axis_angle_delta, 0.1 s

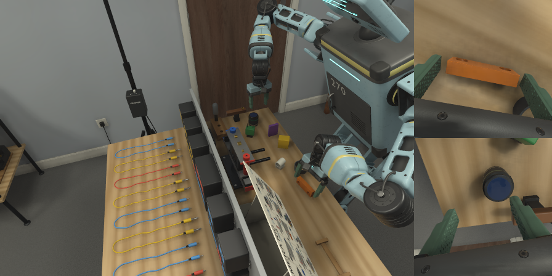R 334 -310 123, 0 0 -100, 100 7 0, 69. L 314 157 32, 25 5 -97, 19 -98 0, 106. Base. Camera 790 719 937, -12 -73 -68, -96 25 -9

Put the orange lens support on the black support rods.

right position: 0.0 0.0 0.0
left position: 0.3 0.1 -1.0; rotation: -0.61 -0.62 -0.50 0.1
base: 0.0 0.0 0.0
